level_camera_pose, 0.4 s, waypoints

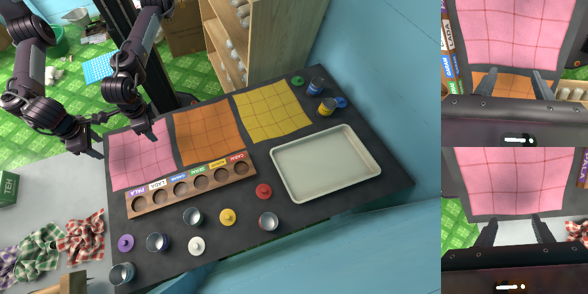R -469 582 282, 0 100 0, 32 0 -95, 59. L -289 581 341, 0 100 0, -32 0 95, 59. Base. Camera 693, -7 91 42, 100 8 0
R383646321500600500532500405059 L428645335500600500468500595059 B500500500

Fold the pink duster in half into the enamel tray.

R383662320 L428662335500600500468500595059
